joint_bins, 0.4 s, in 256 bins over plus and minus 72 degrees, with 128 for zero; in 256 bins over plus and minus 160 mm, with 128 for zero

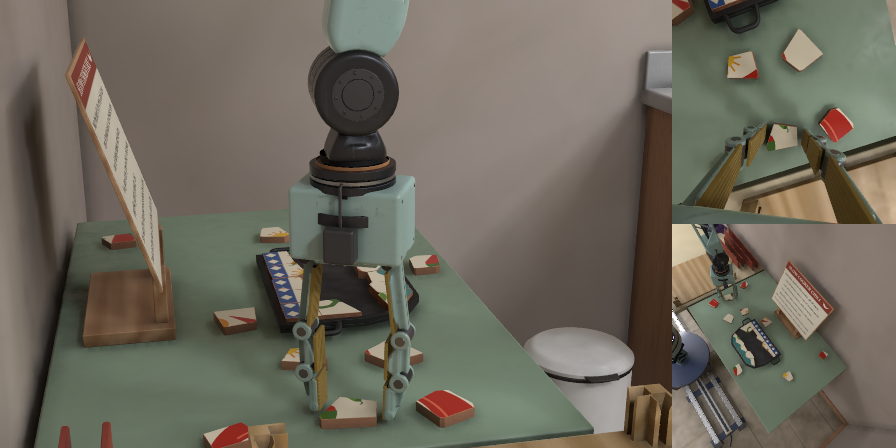R joints -45 34 137 0 10 -68, 396 369 32, 0 0 -100, -92 -40 0, 71. Torso joints 83. Base. Camera -219 1145 539, 61 -74 -30, -77 -63 -1

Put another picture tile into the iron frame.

128 128 128 128 128 128 76 128 128 128 128
